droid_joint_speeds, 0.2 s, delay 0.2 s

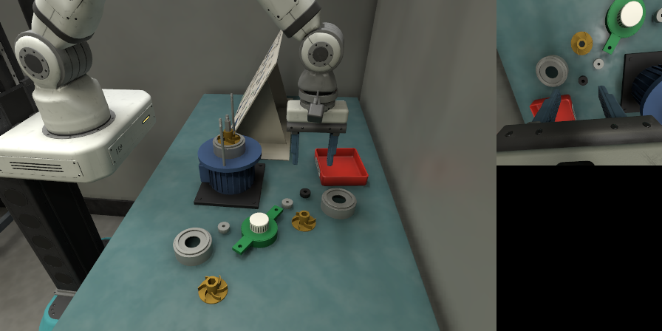R joints 6 40 98 0 42 -97, 620 -63 118, 1 0 -100, -100 -1 -1, 60. Torso joints 496. Base. Camera 581 -628 491, -14 81 -57, 99 15 -3

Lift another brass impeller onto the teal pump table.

[-0.04, -0.56, 0.55, 0.00, 0.00, 0.04, 0.72, 0.000, 0.000, 0.000, 0.00]
